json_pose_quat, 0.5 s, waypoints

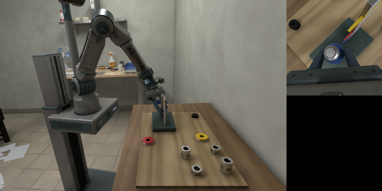R 509 48 946, 45 -24 -86, -48 -88 0, 53. Camera 624 -802 1328, -24 91 -33, 97 24 -5
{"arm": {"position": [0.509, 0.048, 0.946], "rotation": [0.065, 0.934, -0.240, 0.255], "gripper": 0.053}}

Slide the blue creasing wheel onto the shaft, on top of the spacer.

{"arm": {"position": [0.509, 0.048, 0.945], "rotation": [0.063, 0.936, -0.235, 0.254], "gripper": 0.067}}
